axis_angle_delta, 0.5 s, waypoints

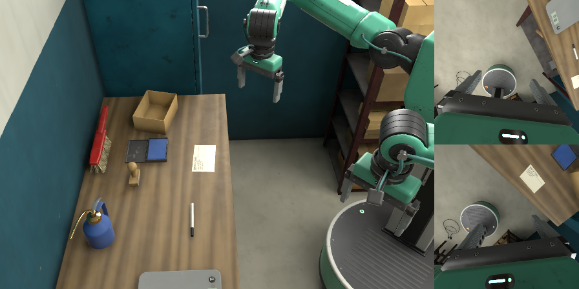R 403 -478 317, 2 2 -100, 8 -100 -2, 110. L 621 -15 373, 0 0 -100, 0 -100 0, 110. Camera 1201 112 1069, -52 -49 -70, -68 73 -1

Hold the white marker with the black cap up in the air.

right position: 3.8 -0.5 -8.6; rotation: 0.01 0.02 1.00 13.2
left position: 0.0 0.1 -0.1; rotation: -0.90 -0.37 0.24 0.1
